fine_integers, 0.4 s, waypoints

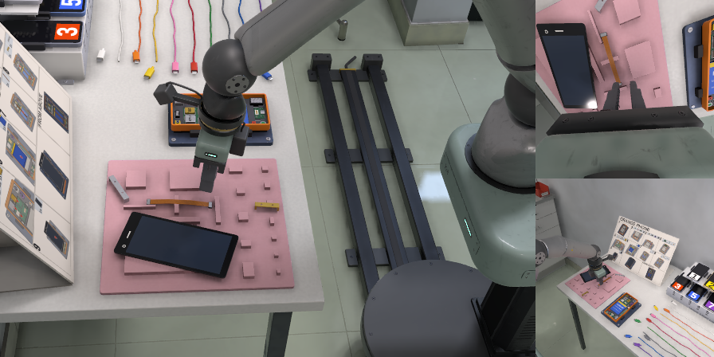R 585 77 49, 11 -1 -99, -24 -97 -2, 18. Camera 645 897 918, -13 -68 -72, -99 10 8
58457,7687,4883,-31090,3805,-1723,1849

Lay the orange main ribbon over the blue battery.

58736,9225,2606,-31403,1145,-1964,1849
